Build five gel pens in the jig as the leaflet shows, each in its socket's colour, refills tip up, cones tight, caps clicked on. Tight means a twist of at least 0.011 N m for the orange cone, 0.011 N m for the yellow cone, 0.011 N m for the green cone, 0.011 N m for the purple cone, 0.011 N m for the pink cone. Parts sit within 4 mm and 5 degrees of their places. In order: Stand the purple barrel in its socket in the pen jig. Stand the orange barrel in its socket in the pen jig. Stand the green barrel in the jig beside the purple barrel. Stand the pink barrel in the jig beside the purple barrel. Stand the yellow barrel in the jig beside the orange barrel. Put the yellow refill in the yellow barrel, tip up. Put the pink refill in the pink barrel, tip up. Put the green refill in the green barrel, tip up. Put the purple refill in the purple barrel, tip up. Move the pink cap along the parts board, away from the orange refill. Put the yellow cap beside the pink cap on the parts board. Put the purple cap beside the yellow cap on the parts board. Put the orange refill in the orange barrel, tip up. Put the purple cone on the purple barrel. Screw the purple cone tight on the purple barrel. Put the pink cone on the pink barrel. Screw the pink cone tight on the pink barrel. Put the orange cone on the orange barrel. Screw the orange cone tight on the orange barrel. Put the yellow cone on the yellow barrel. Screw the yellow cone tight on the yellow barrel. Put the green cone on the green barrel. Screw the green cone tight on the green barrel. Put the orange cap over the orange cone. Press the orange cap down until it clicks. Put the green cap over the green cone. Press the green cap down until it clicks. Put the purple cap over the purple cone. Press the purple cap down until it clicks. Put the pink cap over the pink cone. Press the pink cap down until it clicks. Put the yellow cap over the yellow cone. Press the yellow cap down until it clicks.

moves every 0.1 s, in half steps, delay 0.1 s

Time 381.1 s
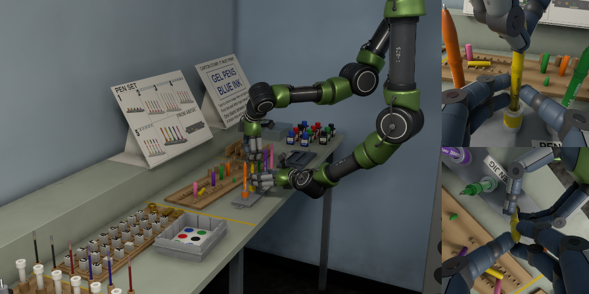C517 R527644656500600498533498406000t500492644i512509647m488500643e614577667 L530660656412517544544500590006t500512645i512488646m488489646e622591578

R508498512474644505500
R511498512465640513500
R515500511465638521500
R518500508469638526500
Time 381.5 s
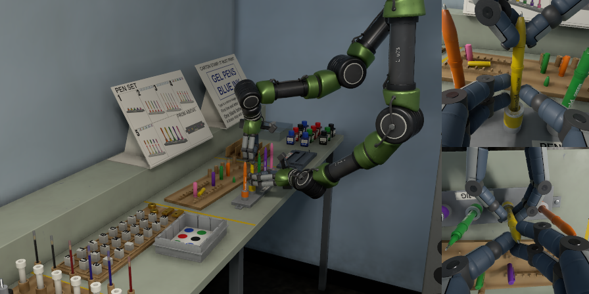C517 R527644658492599488452486413000t500492644i512509647m488500643e607572669 L530660656412517544544500590006t500512645i512488646m488489646e622591578

R517500501481642523500
R514498498492644512500t500509496i500486494
R509496495497644494500
R505496493497642476500
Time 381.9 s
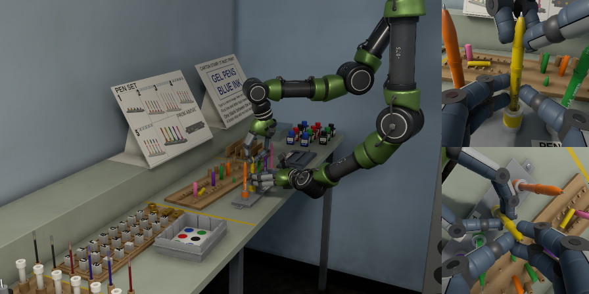C517 R529644658469595492408468477000t500492643i512510647m488500643e615578674 L531660656412517544544500590006t500512645i512488646m488488646e622591578

R500496494489640464500
R500496497479638459500
R501496499473640468500i500485493
R504496499473642476500
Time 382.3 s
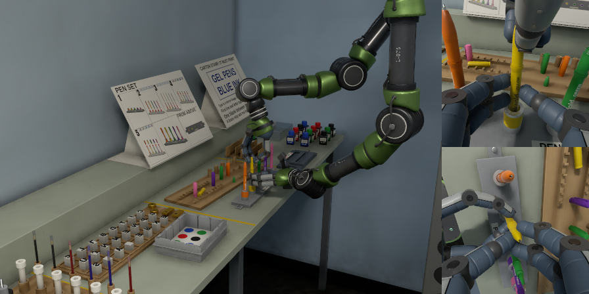C517 R529644657486599508418484554000t500492643i512510647m488500643e608574675 L530660656412517544544500590006t500512645i512488646m488488646e622591578

R506498497479644486500
R506498495487644495500
R505498493494646500500
R500498492499646501500
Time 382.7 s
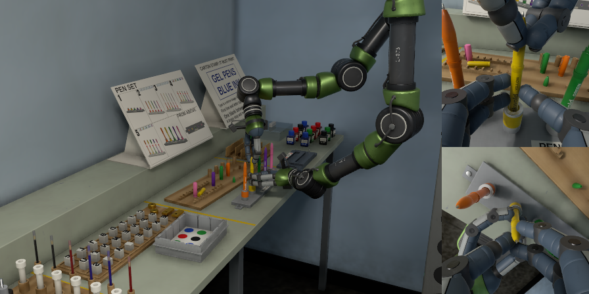C517 R530644657501600501485499599000t500492644i512509647m488500643e613577680 L530660656412517544544500590007t500512645i512488646m488488646e622591578

R499498493499646501500
R497498494500644503500
R499500496500630503500
R499500496501608504500
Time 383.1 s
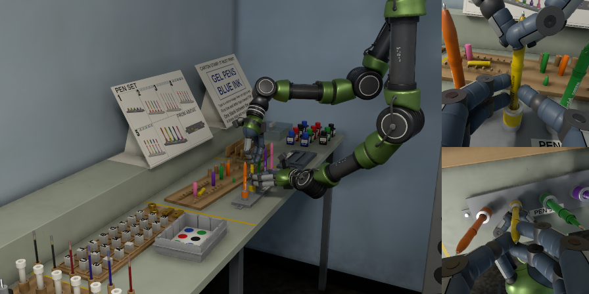C517 R530644656502600500556499583000t500492644i512509647m488500643e625584679 L531660656412517544544500590006t500511645i512488646m488488646e622591578

R499500499501570504500 L499498501500500500500
R500498500503536503500
hold
hold
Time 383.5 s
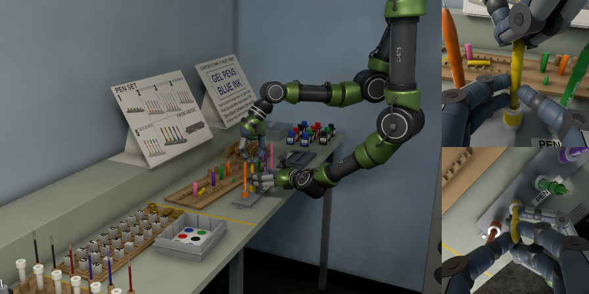C517 R529644656501600499593500537000t500492644i512509647m488500643e630586677 L531660656412517544545500589005t500510645i512488646m488489646e622591578

hold
Li500506498m500503500
Rt500505498i500492497m500498499 Lt500499500i500503499m500501500
Rt500500501i500499500m500499500 Lt500501500i500499500m500500499
Rt500499500i500502500m500502500 Lt500502500i500498500m500498500
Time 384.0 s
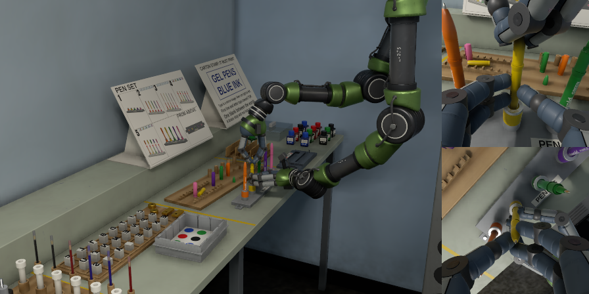C517 R529644656500600500593500536000t500491644i512509647m488500643e630586677 L531660656412517544545500589005t500510645i512488646m488489647e622591578

Rt500498500i500503500m500503500 Lt500503500i500497500m500497500
Rt500497499i500504500m500505500 Lt500504500i500496500m500496500
Rt500494500i500506500m500510502 Lt500505500i500496500m500495500
Rt500493501m500511503 Lt500505500
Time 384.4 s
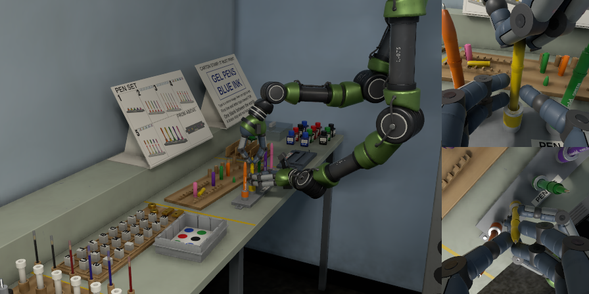C517 R529644656500600500593500536002t500489645i512512647m488503643e630586677 L530660656412517544545500590011t500513645i512485646m488486646e622591578

Rt500496501i500503500m500510503 Lt500504501
Rm500507502
R503498500t500499500
hold
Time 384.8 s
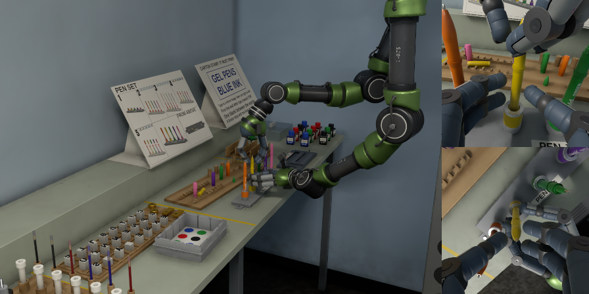C517 R529644656500600500593500536015t500483645i512517647m488514646e630586677 L530660656412517544545500590019t500518645i512482647m488483646e622591578

R503498500m500502500
R503486500 L512498495
R503462500 L532498484
R493448520498502504500 L553498490
R475448553498506510500 L565498508
